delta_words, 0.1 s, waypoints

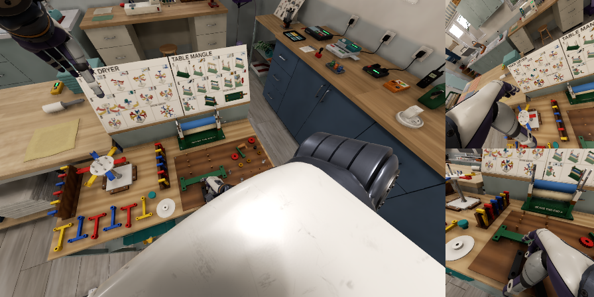R -90 728 217, -50 85 -16, -31 0 95, 71, tips 15 -12 123, 16 106 123, 6 43 77, -10 40 66, -22 39 60. L -317 214 334, 0 100 0, 63 0 -78, 96, tips 15 12 123, 21 -106 124, 4 -106 125, -13 -107 122, -28 -104 102. Base. Head -39 57. Camera 783, 0 84 54, 100 0 0

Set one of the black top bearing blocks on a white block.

R away 1 open 1t500499500i499500500m500500497r500500499l500500499 L down 1 B500500500 E495496
